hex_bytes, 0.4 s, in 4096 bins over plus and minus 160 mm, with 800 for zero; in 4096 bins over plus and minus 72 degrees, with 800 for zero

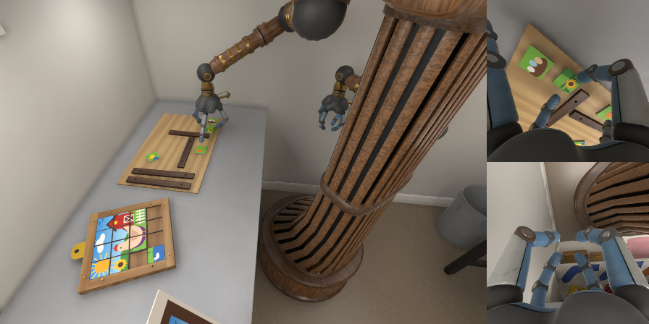R 478 762 1077, 0 100 0, -83 0 -55, 50, tips 0 -35 178, 35 0 179, 0 35 179, -35 0 179. L -155 745 1032, 0 100 0, 98 0 -22, 53, tips 0 36 166, 146 0 158, 0 -37 166, -145 0 158. Base. Camera 785, 1 70 71, 100 -2 0

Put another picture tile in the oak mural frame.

800800800800800800BF68008008008008008008008008008008008007F27FD809800800800BA2800800800800800800800800800800800800800800800
